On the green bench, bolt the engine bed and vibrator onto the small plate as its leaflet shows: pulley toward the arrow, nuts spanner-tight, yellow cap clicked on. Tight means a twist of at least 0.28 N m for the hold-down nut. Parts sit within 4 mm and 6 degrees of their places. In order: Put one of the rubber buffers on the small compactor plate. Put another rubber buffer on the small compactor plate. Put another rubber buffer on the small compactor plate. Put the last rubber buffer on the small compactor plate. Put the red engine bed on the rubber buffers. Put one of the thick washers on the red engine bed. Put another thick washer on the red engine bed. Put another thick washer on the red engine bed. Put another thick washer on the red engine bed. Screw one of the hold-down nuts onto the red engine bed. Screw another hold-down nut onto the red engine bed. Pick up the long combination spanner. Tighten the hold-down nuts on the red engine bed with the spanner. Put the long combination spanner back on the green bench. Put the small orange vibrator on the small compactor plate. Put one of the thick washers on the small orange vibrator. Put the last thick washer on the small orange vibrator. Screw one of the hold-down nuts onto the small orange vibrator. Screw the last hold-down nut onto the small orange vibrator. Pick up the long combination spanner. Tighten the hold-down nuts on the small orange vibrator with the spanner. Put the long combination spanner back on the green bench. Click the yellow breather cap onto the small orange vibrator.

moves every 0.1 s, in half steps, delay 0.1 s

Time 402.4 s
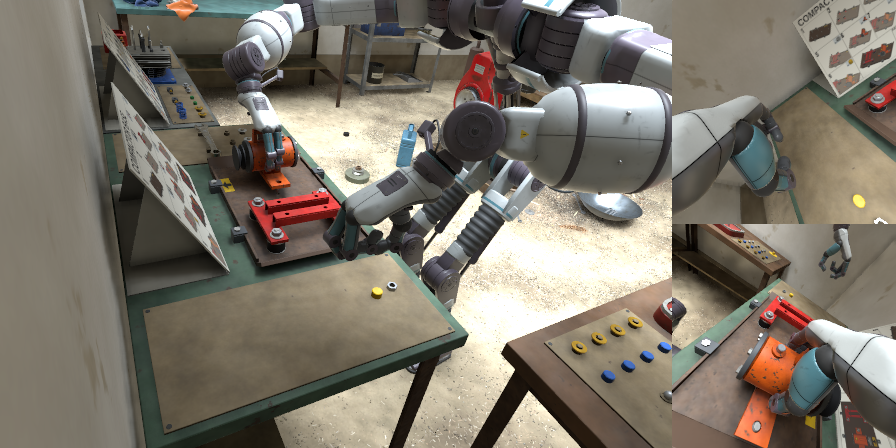C535 R468632513503600498546497411066t522514653i534601655m509601655e479560643 L524607385500600500593500537016t524467633i526416635m509446593e662537380

R502486501e498496499
R502486501e499498497
R503486502e499498497
R503484502e498496499
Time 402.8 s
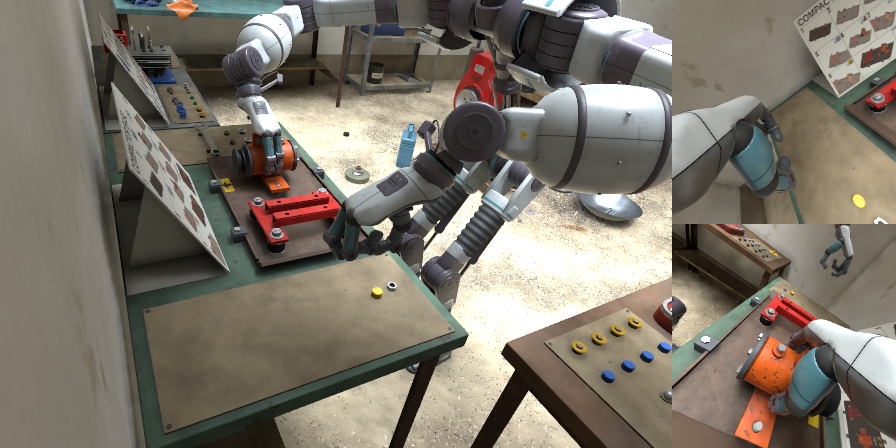C535 R468635513503600498546497411066t522514653i534601655m509601655e479561643 L524607385500600500593500537016t524467633i526416635m509446593e662537380

R503486502e498496499
R503486502e499496497
R503486499e499496497
R503490502e497496496
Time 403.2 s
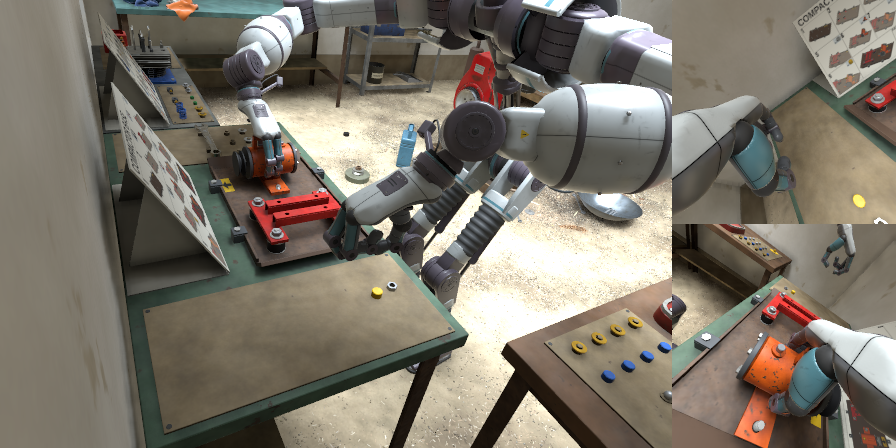C535 R468637513503600498546497411066t522514653i534601655m509601655e479561642 L524607385499600500593501537016t524467633i526416635m509446593e662537380

Re498498499
hold
hold
hold
R502488501e503502504
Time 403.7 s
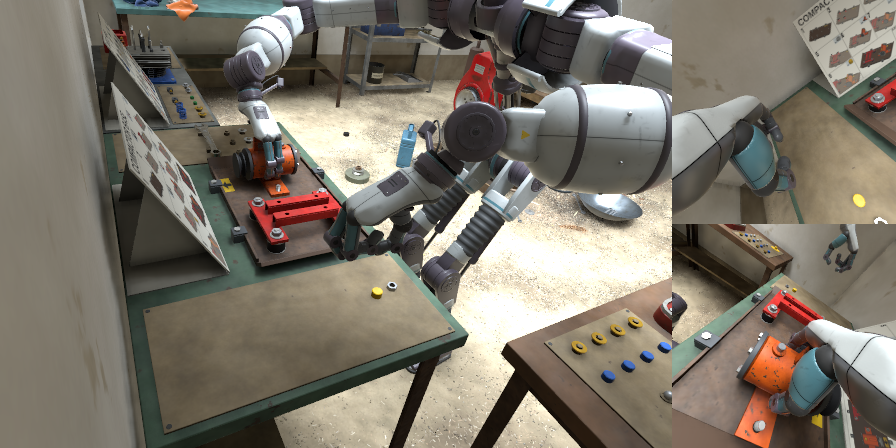C535 R468638513502600500546499411066t522515653i534602655m509601655e479561642 L524607385500600500593500537016t524467633i526416635m509446593e662537380

R502492501e503504504
R503496504e503504504
R503520504t501528495i499485498m500486497e502504501
Rt500509500i500495500m500495500
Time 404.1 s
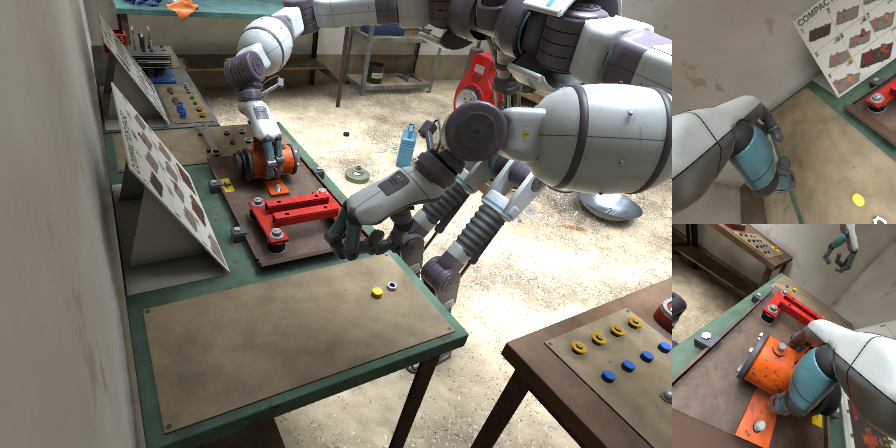C535 R468638513502600499546498411065t522515653i534601655m509601655e479561642 L524607385499600500593501537016t524467633i526416635m509446593e662537380

Rt500498500i500502500m500502500
Rm500504501
Rt501496500i500503500m500504500
R502502501m500503500
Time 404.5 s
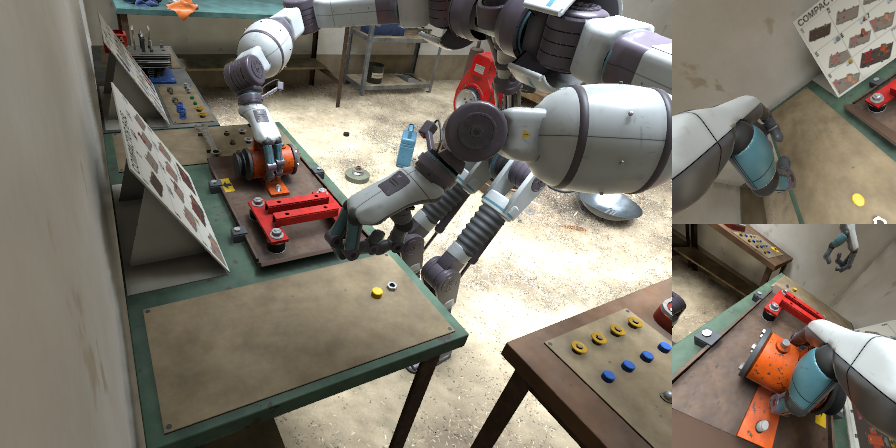C535 R468640513503600498546497411066t522515653i534602655m509601655e479562641 L524607385499600500593501537016t524467633i526416635m509446593e662537380

Rt500496500i500504500m500504500
Rt499493500i500507500m500507500
Rt499492500i500509500m500509500
Rt499490500i500510500m500510500
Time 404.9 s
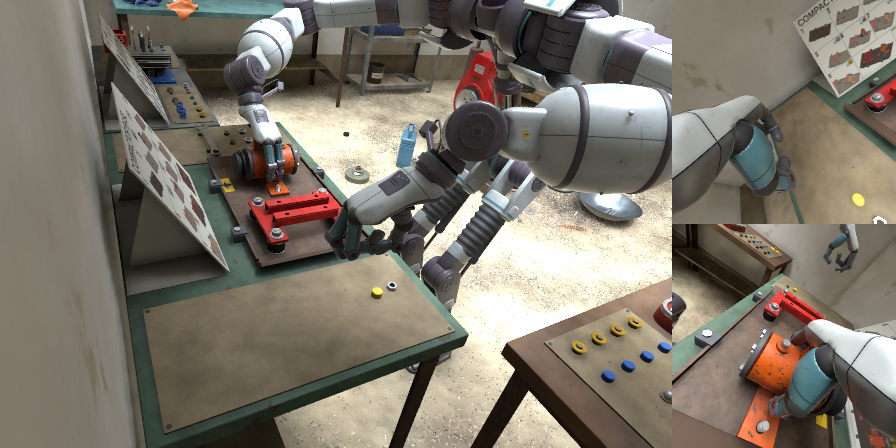C535 R469640513503600498546497411078t522509653i534608655m509607655e479562641 L525607385499600500593501537016t524467633i526416635m509446593e662537380

Rt500491500i500509500m500509500
Rt500494500i500505500m500505500
Ri500501500m500501500
Ri500499500
R499498502
R499484502
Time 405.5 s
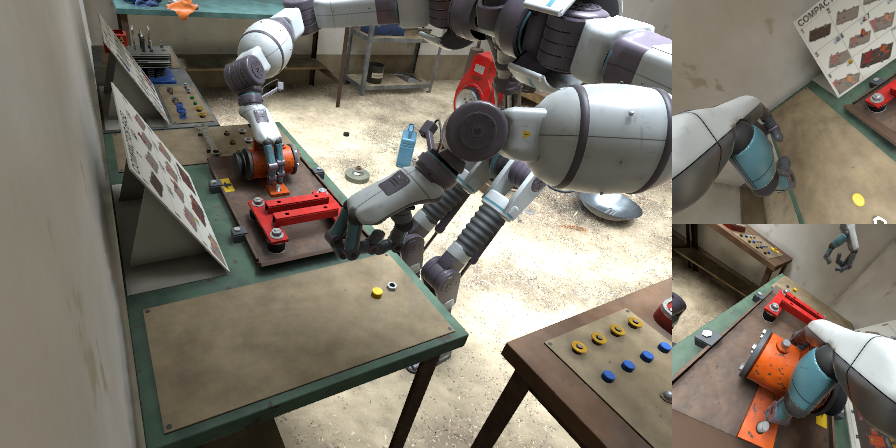C535 R469640513503600498546497411096t521500653i534617655m509616655e479562641 L525607385499600500593501537016t524467633i526416635m509446593e662537380

R500466500
R498442499
R498428499
R500420500e496466507
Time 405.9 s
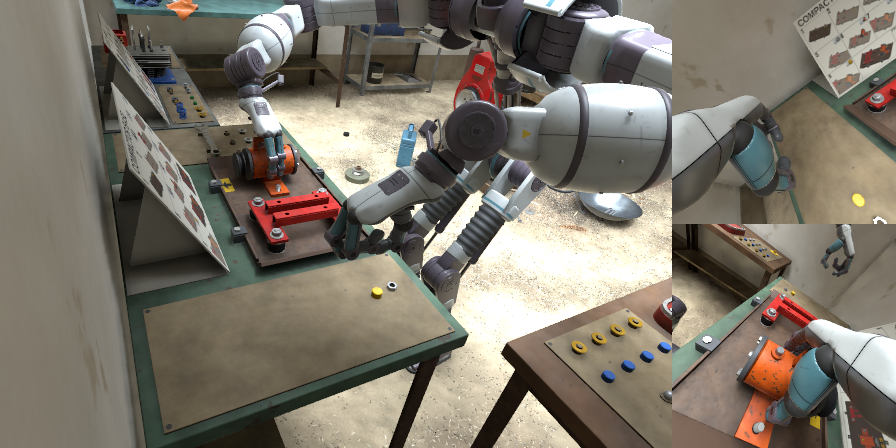C535 R468633513503600498546497411096t521500653i534617655m509616655e479559643 L524607385499600500593501537016t524467633i526416635m509446593e662537380

R501422498e496464507
R501432498e496474503
R500446500e498482503
R497462501e497484501
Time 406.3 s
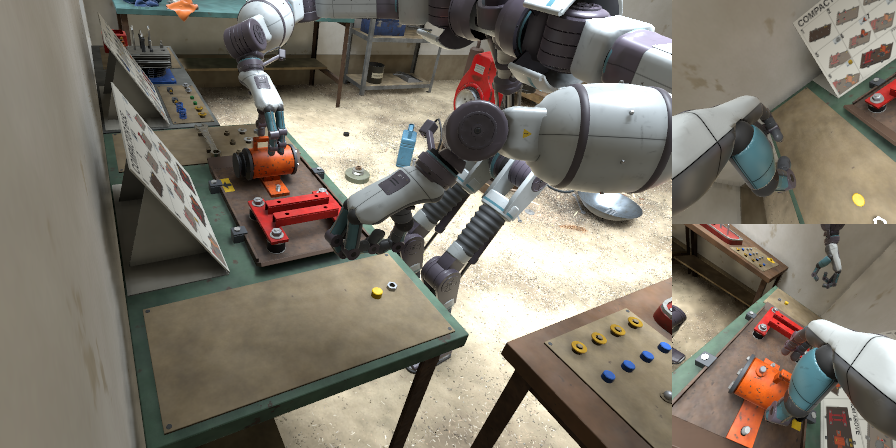C535 R469617513503600498546497411096t521500653i534617655m509616655e478553644 L525607385499600500593501537016t524467633i526416635m509446593e662537380

R498470499
R500486500
hold
R500500500
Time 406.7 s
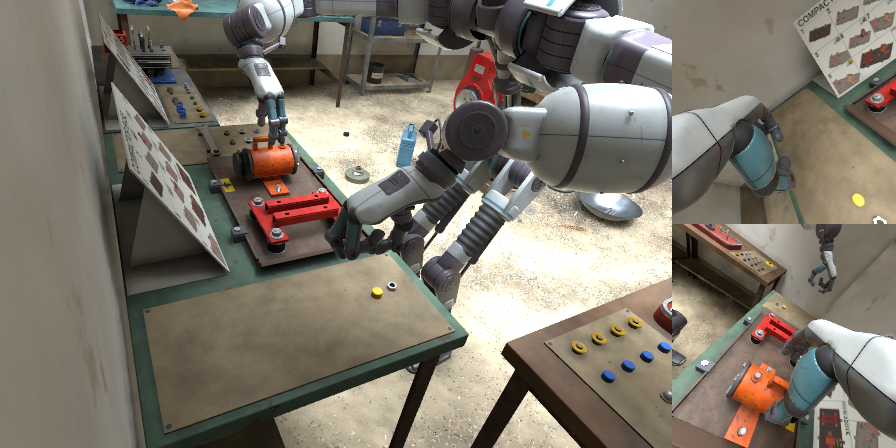C535 R469611513503600498546497411096t521500653i534617655m509616655e478550645 L524607385499600500593501537016t524467633i526416635m509446593e662537380

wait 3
R498502499
R497504498
hold
hold
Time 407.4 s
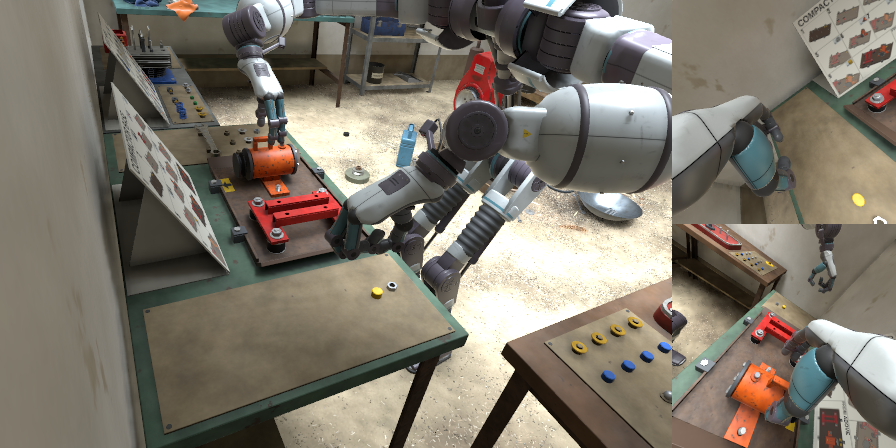C535 R468611513503600498546497411096t521500653i534617655m509616655e478551644 L524607385499600500593501537016t524467633i526416635m509446593e662537380

hold
Ri499501500m500498499
Rt500496500i496504500m499480495
Rt500492500i492509500m498452475
Rt500489499i492511499m499446453
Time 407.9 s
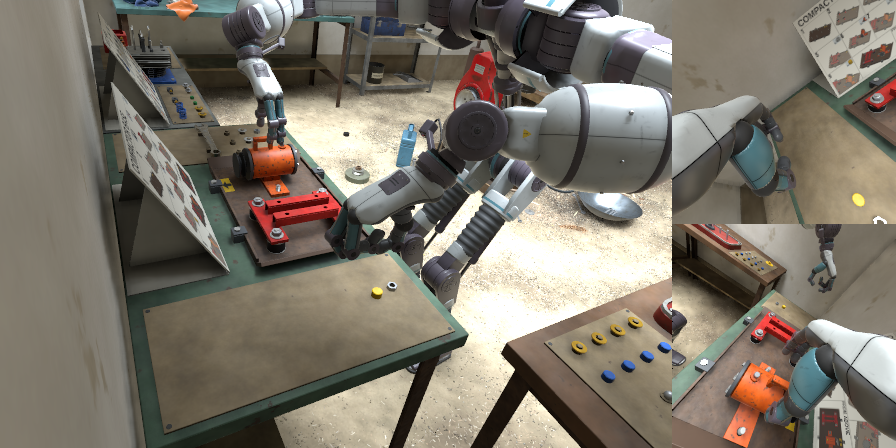C535 R468611512503600498546497411094t521497653i531620655m508603652e478551644 L524607385499600500593501537016t524467633i526416635m509446593e662537380

Rt500491499i492507498m501462448
Rm502485464
Rm501496484
Rm500499495
